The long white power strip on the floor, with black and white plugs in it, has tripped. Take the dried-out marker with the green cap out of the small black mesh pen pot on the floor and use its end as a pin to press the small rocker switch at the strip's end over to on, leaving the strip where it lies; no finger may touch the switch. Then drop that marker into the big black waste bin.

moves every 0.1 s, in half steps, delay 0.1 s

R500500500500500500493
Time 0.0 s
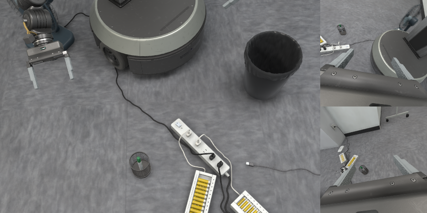C560 R401731406524548415403507476110e375657513 L544732500423559477471500596110e603636554

R514496497 L503492505
R533488491502496502481 L507482513
R556480484503494503500 L513470522
R573474478503492505485 L517458531
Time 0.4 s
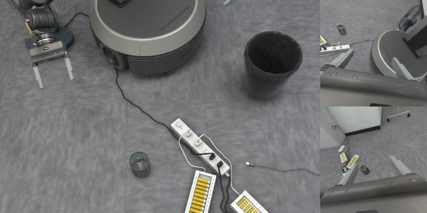C560 R405730405525548416403506475091e375657512 L545729502423559477471500596110e604634556

R590472473505490505500 L523442542
R602470468507486505484 L530424555
R606472467508484507500e515520454 L532424555
R609474465508484507493 L526434548
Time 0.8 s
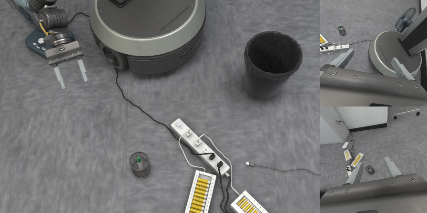C560 R423724399529552420405504468061e376659507 L550717511423560477471500596110e613625564

R610482460506484507500 L518450537
R607492457506486507500 L514464526
R597506455506488507500 L510478516
R584520454505490505500
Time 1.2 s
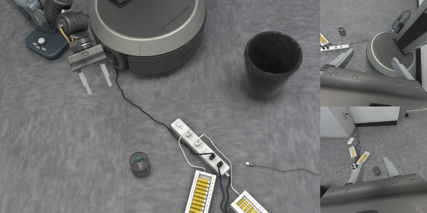C560 R445722391534557426409501458056e382665494 L554707517423560477471500596110e618615574

R559528459505492503500 L500498502
R540532465
R520524479
R507512492
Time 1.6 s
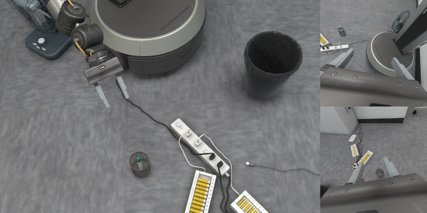C560 R456727383537560429411500454056e391670482 L554707518423560477471500596110e618614574

hold
hold
R500500500
R500506500e506510507 L500504500
R500512500e506518507 L500512500e500512498
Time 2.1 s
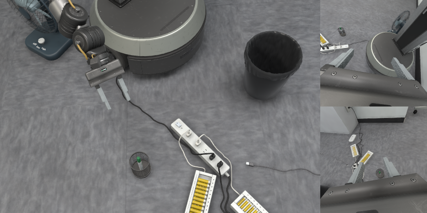C560 R456728382537560429411500454056e392670481 L554707518423559477471500596110e618614574

R500522500e503524503 L500522500e500520498
R500528498e500530500 L500530500e500530500
R500538500e500538500 L500538500e500538500
R500546500e500544500 L500546500e500546500
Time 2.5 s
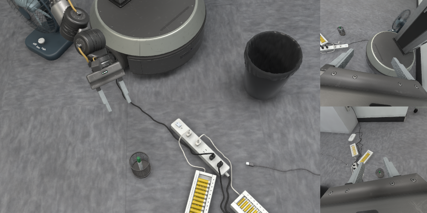C560 R456732382537560429411500454056e393675482 L554711518423559477471500596110e618618574

R500554500e502546500 L500554500e498550498
R500554500e504546499 L500554500e498552498
R500548500e502544500 L500548500e500548498
R500542500e500544500 L500542500e500542500
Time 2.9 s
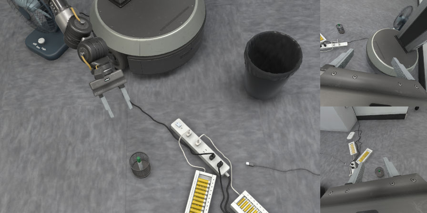C560 R456742382537560429411500454056e394684482 L554721518423559477471500596110e618628574

R500542500e500544500 L500542500e500542500
R500546500e500544500 L500544500e500544500
R500544500e500544500 L500544500e500544500
R500542500e500544500 L500544500e500544500
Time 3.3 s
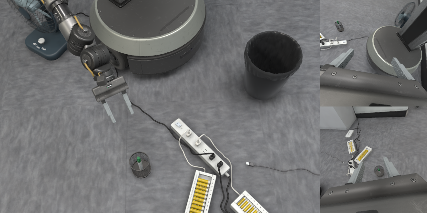C560 R456751382537560429411500454056e394693481 L554730518423559477471500596110e618637574

R500542500e498544500 L500542500e500544500
R500546500e500544500 L500544500e500546500
R500544500e500544500 L500544500e500544500
R500544500e500544502 L500544500e500544500
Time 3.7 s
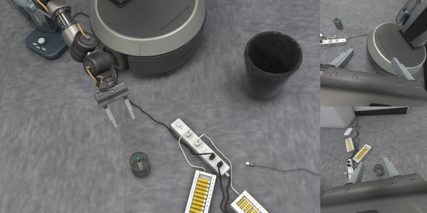C560 R456760382537560429411500454056e394702481 L554739518423559477471500596110e618646574

R500540500e498544500 L500542500e500542500
R498544500e498544500 L500544500e500544500
R500544500e498544500 L500544500e500544500
R500546500e500544500 L500546500e500546500
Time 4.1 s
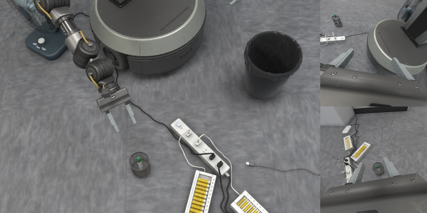C560 R456769382537560429411500454056e394711481 L554748518423559477471500596110e618655574

R500544500e500544500 L500544500e500544500
R500544500e500544502 L500544500e500544500
R500540500e498544502 L500540500e500542502
R500544500e500546500 L500544500e500546500
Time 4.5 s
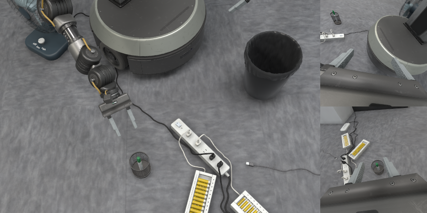C560 R456778382537560429411500454056e394720481 L554757518423559477471500596110e618664574

R500546500e498546500 L500544500e500546500
R500548500e500546500 L500546500e500546500
R500544500e500544500 L500544500e500544500
R500542500e500544500 L500544500e500544500
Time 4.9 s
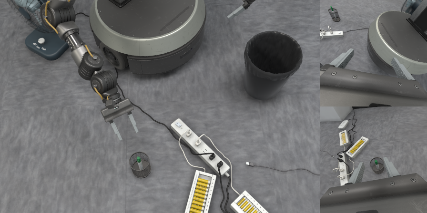C560 R456787382537560429411500454056e394729481 L554766518423559477471500596110e618673574

R500544500e500544500 L500546500e500544500
R500544500e500544500 L500544500e500544500
R500542500e498544500 L500542502e500542502
R500534500e496542501 L500536500e503538503
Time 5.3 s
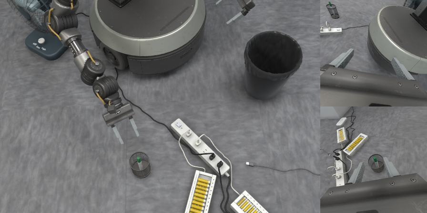C560 R456796382537560429411500454056e394738481 L554775518423559477471500596110e618682574

R498528500e494538501 L500528500e503532503
R500518500e496526501 L500518500e502522502
R500510500 L500510500
L500504500
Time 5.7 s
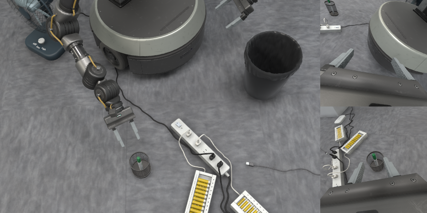C560 R456802382537560429411500454056e393745482 L554780518423559477471500596110e618688574

hold
hold
hold
R511518483
R519536465500500500493
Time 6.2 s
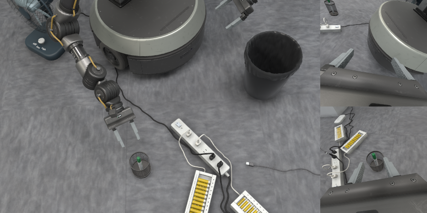C560 R456802382537560429411500454056e393745482 L554781518423559477471500596110e618689574

R527548451
R526550449500502498487
R525546452
R522538461500500500478
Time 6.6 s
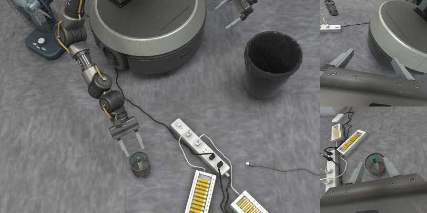C560 R461811374537559428411500455056e402748474 L554781518423559477471500596110e618689574

R515526472
R510518481
hold
R502504498
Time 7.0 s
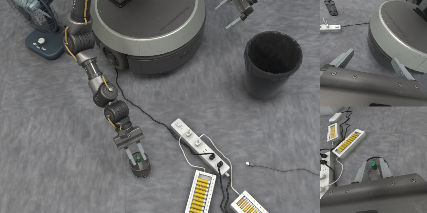C560 R464817368537559428411500454034e409749467 L554781518423559477471500596110e618689574

hold
R500500500500500500466
hold
hold
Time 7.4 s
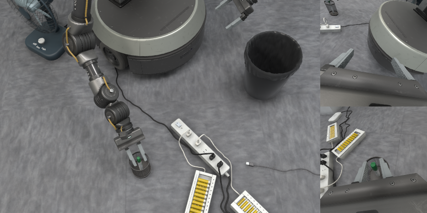C560 R464817367537559428411500455033e410749466 L554781518423559477471500596110e618689574

hold
hold
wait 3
R500480500
R500460500e482498510
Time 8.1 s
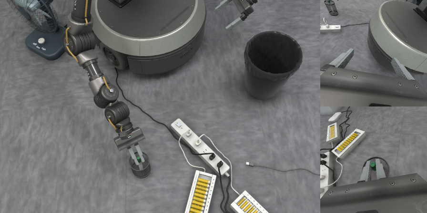C560 R464817367537559428411500455014e409749466 L554781518423559477471500596110e618689574

R500436500e474494512
R500424502
R505408503500494500500
R510402510500490500500
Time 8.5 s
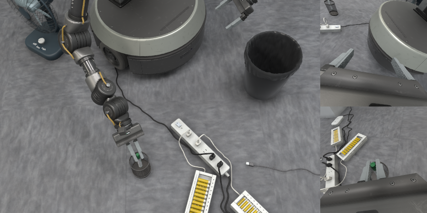C560 R464806367536560428411500455014e404748468 L554781518423559477471500596110e618689574

R526406525500484500500e458480495
R544422546500480500500e472486502
R562452562500478500500e488496509
R573476574502476500500e501504512
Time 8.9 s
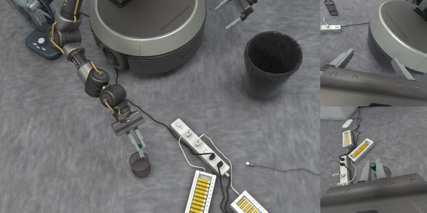C560 R469788372543560432416500446014e396744468 L554781518423559477471500596110e618689574

R579492581502476500500
R579498581500476500500
R579500583500476500500
R579502583500476500500e524516517
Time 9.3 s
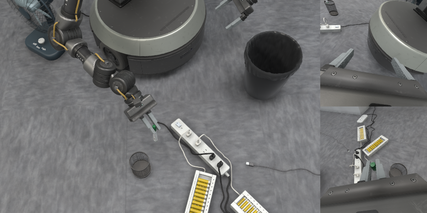C560 R484785388553560440425500434014e397745471 L554781518423559477471500596110e618689574

R579508581502476502500e529518520
R576518578502478500500
R566540572500480500500
R556560560500482500500
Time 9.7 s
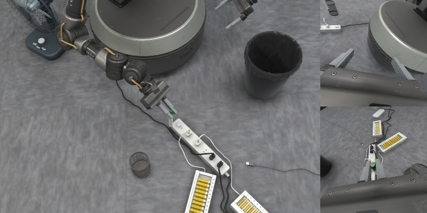C560 R500786404562561450437500422014e403749475 L554781518423559477471500596110e618689574

R537568541500488500500
R519564521
R504552507500498500500
R500536502e499498484
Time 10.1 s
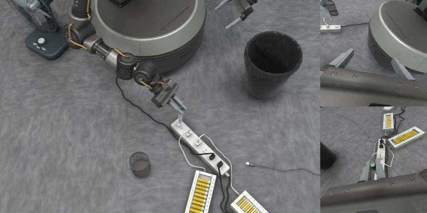C560 R508799413566561455444500417014e408752479 L554781518423559477471500596110e618689574

R500520500e494496481
hold
hold
hold
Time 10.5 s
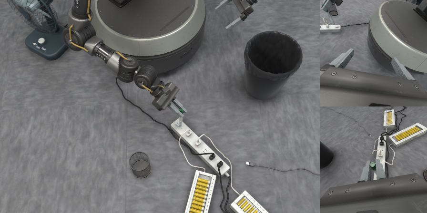C560 R509804413566561456444500417014e408751477 L554781518423559477471500596110e618689574

R498512500
R498524502
R500526502
R500518500e502498491
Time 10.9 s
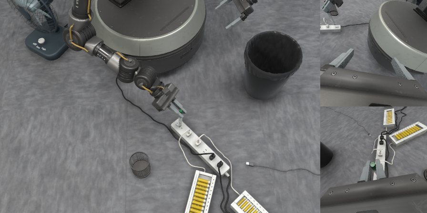C560 R508806413566561456444500417014e409752477 L554781518423559477471500596110e618689574

R500512500e496494482
R498510500e494494483
hold
R498506500
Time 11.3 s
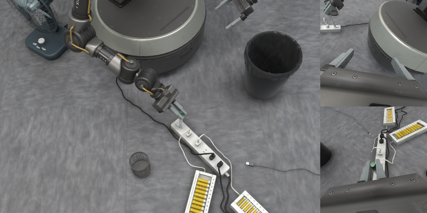C560 R509809413566561456444500417014e409751475 L554781518423559477471500596110e618689574

hold
hold
R500486500
R500464500
R502438502
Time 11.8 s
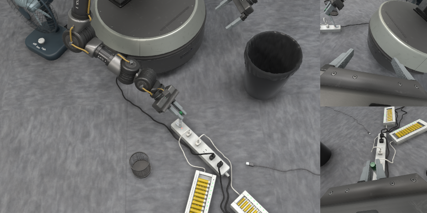C560 R508809413566561456444500417014e408751474 L554781518423559477471500596110e618689574

R507422505
R521410512500496500500
R539402522500492500500e504496479
R558408533500488498500e524504481
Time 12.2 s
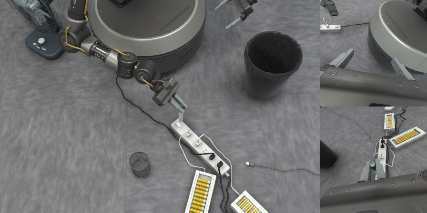C560 R510794414566561456445500416014e405749472 L554781518423559477471500596110e618689574

R570420540500486498500
R579430547500484498500
R584434550500484498500
R585436552500482498500
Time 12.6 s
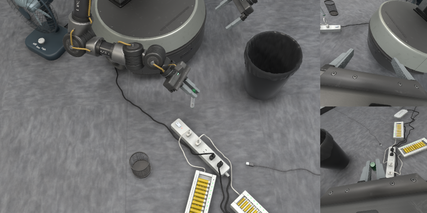C560 R523778422570560462453500412014e412750467 L554781518423559477471500596110e618689574

R582436550501482496500e572506473
R582436550501480496500e580502471
R582436550500480498500
R585434552500480498500
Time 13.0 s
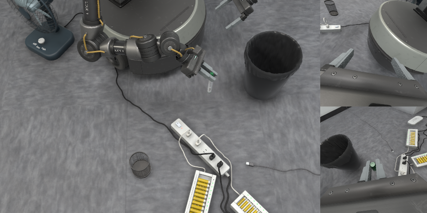C560 R540765432576559471464501407014e426752462 L554781518423559477471500596110e618689574

R583438552500480498500
R585440552500480498500e602484472
R585444552500480498500e606480482
R589450555502480498500e606478490
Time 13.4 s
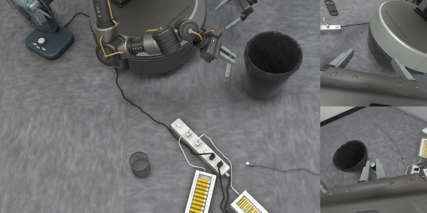C560 R557752442580557481477500403014e445749455 L554781518423559477471500596110e618689574

R591458554500482498500e602476497
R594468558500482498500e593476507
R596478559500482498500e584476513
R598490559500482498500e575476517
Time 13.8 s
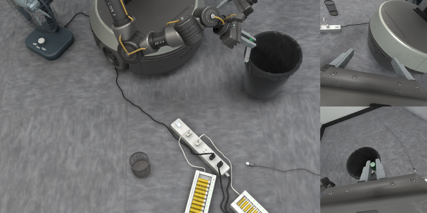C560 R576743453582556491490500401014e466745454 L554781518423559477471500596110e618689574

R596502557500484498500e567478518
R589526555499486496500e553484517
R578548549499486496500e538488516
R551566530500490498500e515498513
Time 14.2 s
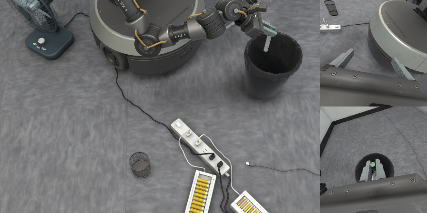C560 R595744465583556501501500400014e480740457 L554781518423559477471500596110e618689574

R525572513e496506511
R507566503500498498500e486512509
R500548500
R498526498
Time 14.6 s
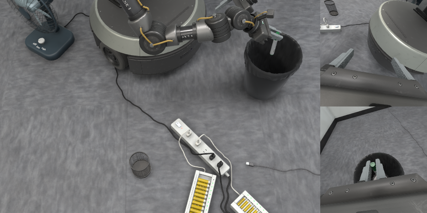C560 R603757469584555505506500400014e482740460 L554781518423559477471500596110e618689574

R498510498
hold
hold
R500500500
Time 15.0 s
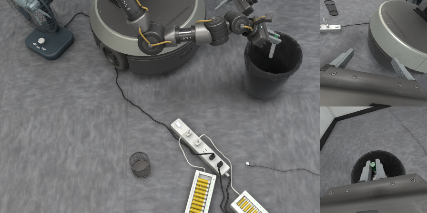C560 R602760469584554505506500400014e481741460 L554781518423559477471500596110e618689574

R500500500500500500531
hold
hold
hold
hold
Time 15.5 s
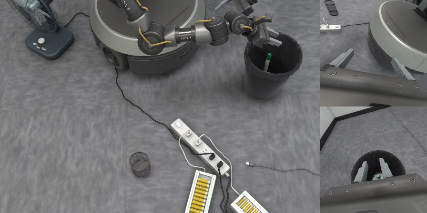C560 R602760469584554505506500400042e481741460 L554781518423559477471500596110e618689574

hold
R492490500500500500534
R477476499
R456456497500500500540
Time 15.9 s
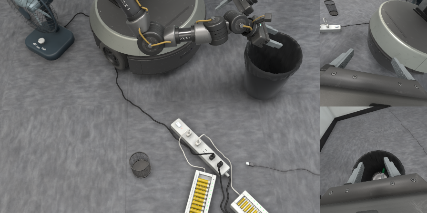C560 R601759469584554505506500400066e480741460 L554781518423559477471500596110e618689574

R436438495502500500537
R432432496
R443442494500500500500e481504490
R465464497
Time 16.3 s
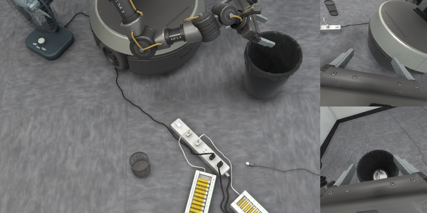C560 R589747468584554505506500400110e474743457 L554781518423559477471500596110e618689574

R483484497
hold
hold
R500500502
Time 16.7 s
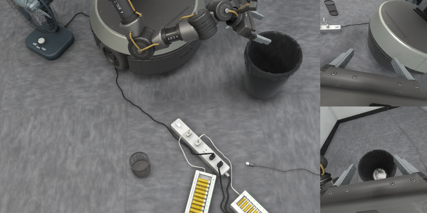C560 R586744467584554505506500400110e473743456 L554781518423559477471500596110e618689574

hold
hold
R500500502
R500498502
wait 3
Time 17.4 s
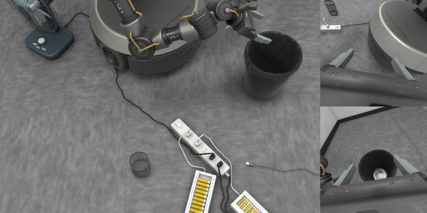C560 R586744468584554505506500400110e473743456 L554781518423559477471500596110e618689574

hold
hold
hold
hold
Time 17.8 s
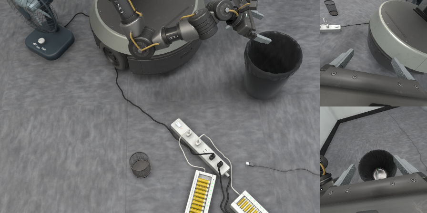C560 R586744468584554505506500400110e473743456 L554781518423559477471500596110e618689574

hold
hold
hold
hold
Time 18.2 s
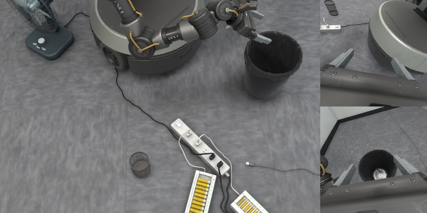C560 R586744468584554505506500400110e473743456 L554781518423559477471500596110e618689574

done
